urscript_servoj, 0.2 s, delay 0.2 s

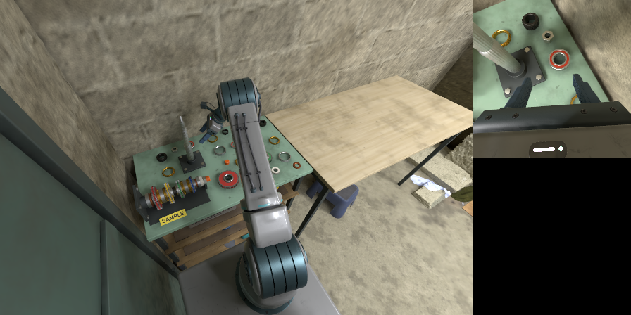R joints 11 57 -7 74 56 60 61, 713 -30 90, 21 61 -77, 94 -34 -1, 70. Torso joints 518. Camera -6 117 746, 60 -27 -75, -42 -91 0
servoj([0.1926, 0.9980, -0.1279, 1.2974, 0.9743, 1.0537, 1.0595])
rq_move(93)
set_torso([0.518])

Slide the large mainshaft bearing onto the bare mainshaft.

servoj([0.1452, 1.0200, -0.0404, 1.3536, 1.1916, 0.8037, 1.1112])
